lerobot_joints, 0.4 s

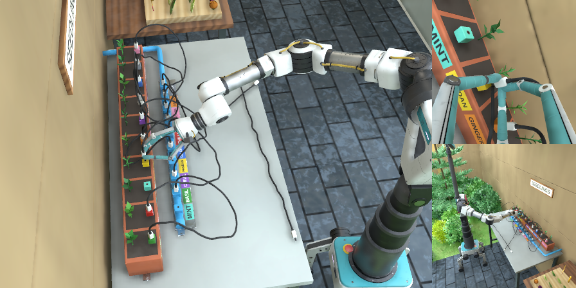R joints 72 37 -75 66 -130 21 -100, 890 -131 962, 86 30 -40, 49 -69 53, 12, tips 0 -12 198, -10 7 192, -14 3 198. Torso joints 361. Base. Camera 652 889 2294, -1 -62 -78, -100 1 0
{"j1.pos": 71.5, "j2.pos": 36.7, "j3.pos": -75.1, "j4.pos": 66.5, "j5.pos": -129.7, "j6.pos": 21.4, "j7.pos": -99.8, "grip.pos": 7, "thumb_x.pos": 0.0, "thumb_y.pos": -11.7, "thumb_z.pos": 197.5, "index_x.pos": -9.8, "index_y.pos": 7.1, "index_z.pos": 192.4, "middle_x.pos": -13.6, "middle_y.pos": 3.3, "middle_z.pos": 197.8, "t1.pos": 361.1, "forward.pos": 0.0, "left.pos": 0.0, "turn_left.pos": 0.0}

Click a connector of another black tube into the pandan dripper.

{"j1.pos": 75.8, "j2.pos": 37.4, "j3.pos": -84.5, "j4.pos": 59.2, "j5.pos": -110.4, "j6.pos": 13.8, "j7.pos": -113.4, "grip.pos": 27, "thumb_x.pos": 0.0, "thumb_y.pos": 23.1, "thumb_z.pos": 181.7, "index_x.pos": -28.8, "index_y.pos": -16.9, "index_z.pos": 176.4, "middle_x.pos": 29.4, "middle_y.pos": -16.8, "middle_z.pos": 174.8, "t1.pos": 361.3, "forward.pos": 0.0, "left.pos": 0.0, "turn_left.pos": 0.0}
